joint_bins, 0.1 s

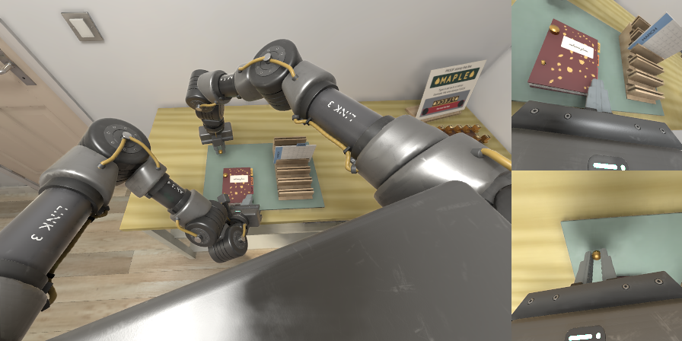R joints 87 -6 -125 50 -60 19 -20, 619 -61 842, 0 0 -100, -14 -99 0, 15. L joints 78 -14 -143 113 -5 -85 157, 385 -100 842, 70 -49 -53, -39 -87 29, 0. Torso joints 772. Base. Head -20 57. Camera 115 -24 1454, 51 -19 -84, -34 -94 0

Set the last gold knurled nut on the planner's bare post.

133 131 130 143 128 124 123 0 128 128 128 128 128 128 128 0 128 128 128 128 128 128
